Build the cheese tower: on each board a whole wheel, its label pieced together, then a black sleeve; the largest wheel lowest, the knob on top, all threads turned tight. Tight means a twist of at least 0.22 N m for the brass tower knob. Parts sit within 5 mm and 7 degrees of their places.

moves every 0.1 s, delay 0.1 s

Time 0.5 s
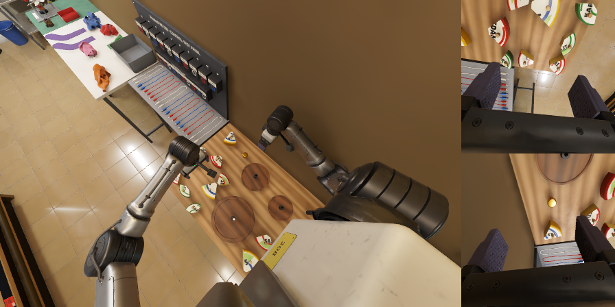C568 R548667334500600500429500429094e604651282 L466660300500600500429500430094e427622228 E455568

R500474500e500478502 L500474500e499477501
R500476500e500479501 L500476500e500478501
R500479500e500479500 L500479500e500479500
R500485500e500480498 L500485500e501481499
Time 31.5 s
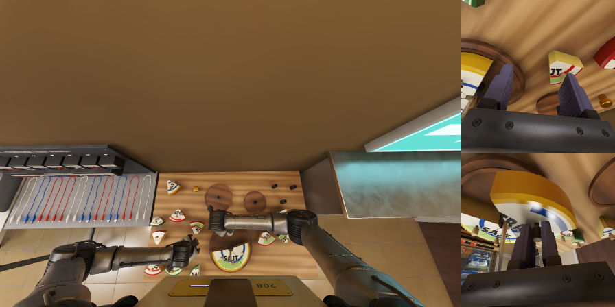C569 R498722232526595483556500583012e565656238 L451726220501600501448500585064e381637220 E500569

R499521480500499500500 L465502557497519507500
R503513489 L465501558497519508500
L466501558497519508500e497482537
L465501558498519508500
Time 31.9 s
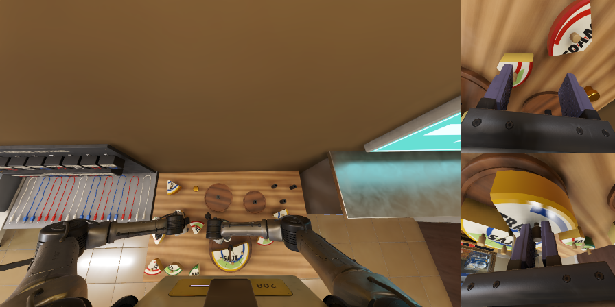C569 R497728226526595483555500584012e563657234 L436727245490599497474500597064e379629235 E500569

L465501559499519508500
L465501558499519508500
L466501557499519508500
L467501557500519507500
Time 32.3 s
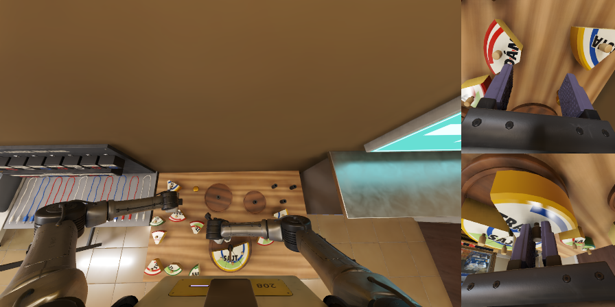C569 R497728226526595483555500584012e563657234 L423728267479598500498500600064e379624244 E500569

L469501553501518507500
L475500542501514506500e507493518
L483500530501510504500e506495514
L491500515501505502500
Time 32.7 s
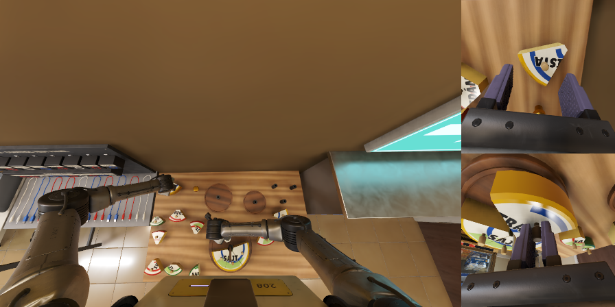C569 R497728226526595483555500584012e563657234 L411728287471596506521500598064e382621253 E500569

L497500504
hold
hold
R502508495
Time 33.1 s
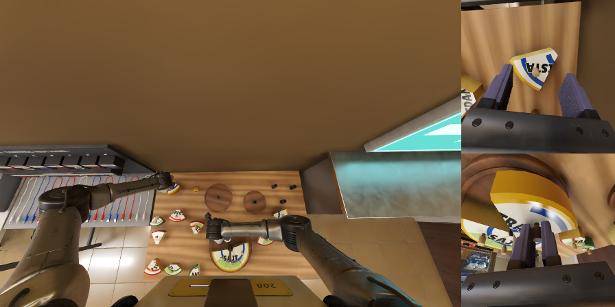C569 R497728226526595483555500584012e563657234 L409728290470595507524500597064e382620255 E500569

R503515489
R503515487
R502511490
R502509493
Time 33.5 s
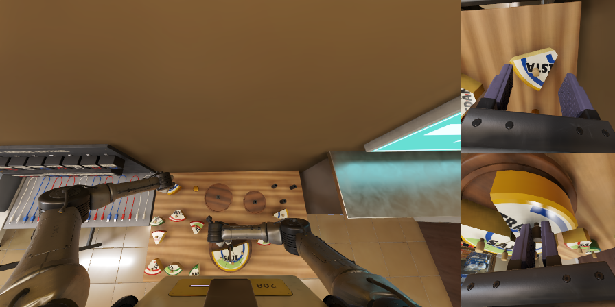C569 R499734222526595483555500584012e562658231 L409728290470595507524500597064e382620255 E500569

R501508496500500500515
hold
R500501500
hold
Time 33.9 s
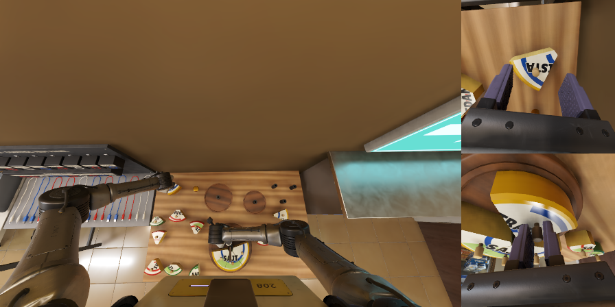C569 R499736221526595483555500584025e562658230 L409728290470595507524500597064e382620255 E500569

hold
hold
R500498501
R499486505e505500501
R500475509500503500537
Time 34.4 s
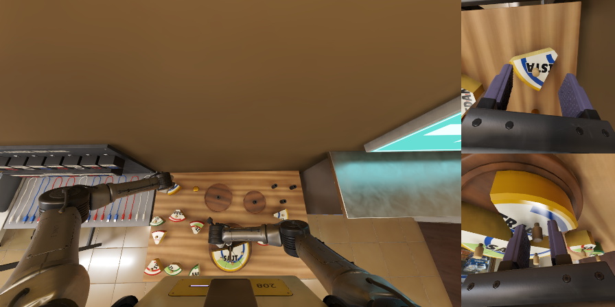C569 R499735221526595483555500584027e562658231 L409728290470595507524500597064e382620255 E500569

R509472509499512499500
R521475507499522498500
R531481505499532498500
R536485503498537499500
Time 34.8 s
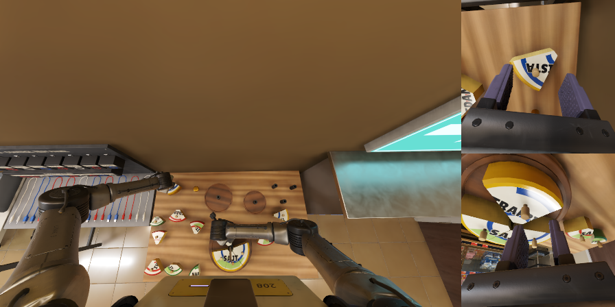C569 R504724225522595477572500569040e575658229 L409728290470595507524500597064e382620255 E500569

R538487503497540499500
R538488503497540499500
R537490503498540499500e546489470
R537492504498539499500e544486468
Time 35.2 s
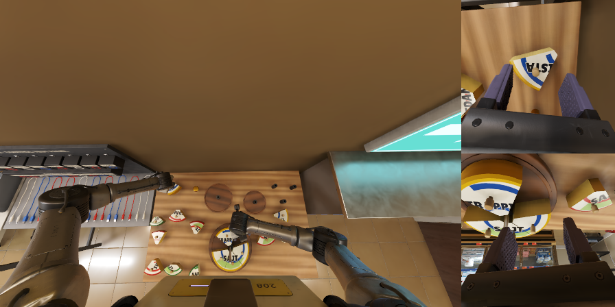C569 R518719226508594466597501525064e591655222 L409728290470595507524500597064e382620255 E500569

R537495504497539500500e541483469
R537498505497539500500e539481469
R537502505498539501500
R536505505498539501500
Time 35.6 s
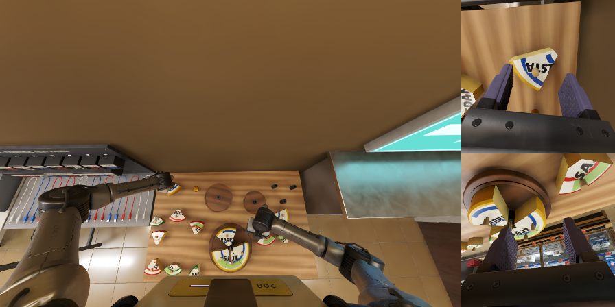C569 R536716228484592464592500460064e612646205 L409728290470595507524500597064e382620255 E500569

R536508506498539502500
R536511507498539502500
R537513507499539502500
R537514507499539502500e513482470
